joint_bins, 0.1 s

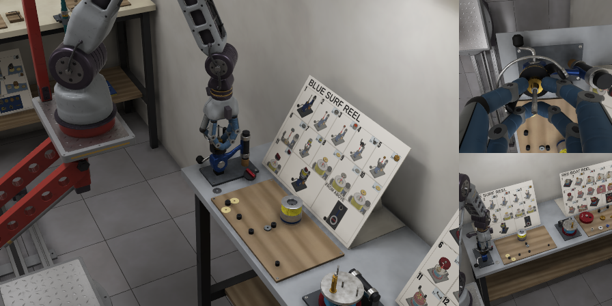R joints 39 24 133 0 23 -37, 552 -245 120, 0 1 -100, 100 -5 0, 15, tips 18 -16 145, 18 15 146, -18 6 145, -18 -4 146. Torso joints 481. Base. Camera -119 -1538 1105, 39 72 -58, 88 -47 1

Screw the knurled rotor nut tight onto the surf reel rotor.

129 127 130 129 127 169 0 128 128 128 128 128 128 128 128 128 128 128 128 128 128 128 128
